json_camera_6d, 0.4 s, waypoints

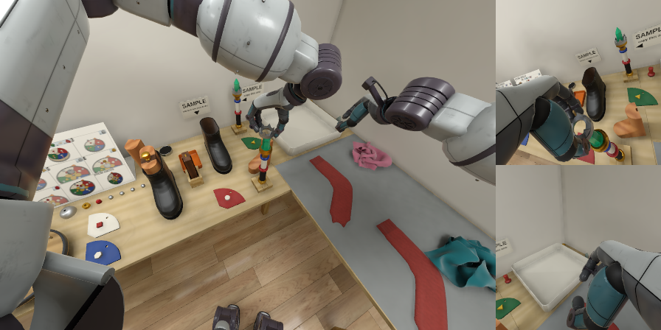R 330 -152 612, -37 28 88, 61 -64 46, 18, tips 24 31 133, 25 85 135, 9 55 93. L 66 -123 592, -1 62 79, 85 42 -32, 46, tips 22 -25 153, 33 -91 155, 9 -90 154. Base. Camera 1503, 0 -62 -78
{"right": {"position": [0.330, -0.152, 0.612], "rotation": [-0.697, -0.714, -0.061, 0.615, -0.639, 0.462], "gripper": 0.018, "thumb": [0.024, 0.031, 0.133], "index": [0.025, 0.085, 0.135], "middle": [0.009, 0.055, 0.093]}, "left": {"position": [0.066, -0.123, 0.592], "rotation": [0.524, -0.666, 0.531, 0.852, 0.419, -0.315], "gripper": 0.046, "thumb": [0.022, -0.025, 0.153], "index": [0.033, -0.091, 0.155], "middle": [0.009, -0.090, 0.154]}, "base": [0.000, 0.000, 0.000]}

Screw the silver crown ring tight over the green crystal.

{"right": {"position": [0.329, -0.152, 0.611], "rotation": [-0.698, -0.714, -0.062, 0.614, -0.640, 0.461], "gripper": 0.019, "thumb": [0.024, 0.031, 0.133], "index": [0.025, 0.085, 0.135], "middle": [0.009, 0.054, 0.092]}, "left": {"position": [0.066, -0.115, 0.605], "rotation": [0.531, -0.668, 0.521, 0.847, 0.420, -0.325], "gripper": 0.031, "thumb": [0.022, -0.036, 0.151], "index": [0.033, -0.086, 0.153], "middle": [0.009, -0.083, 0.152]}, "base": [0.000, 0.000, 0.000]}
